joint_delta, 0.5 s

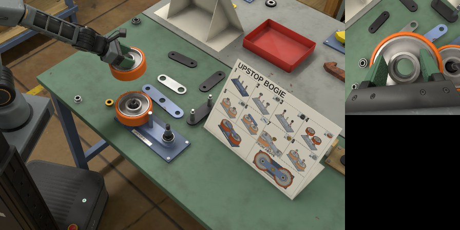R joints 57 2 129 -131 2 -45, 311 -397 204, 39 -66 -64, -87 -49 -3, 62. Torso joints 505. Base. Camera -736 -820 1229, 61 15 -78, 23 -97 0

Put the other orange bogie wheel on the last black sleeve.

R683561384523318337488
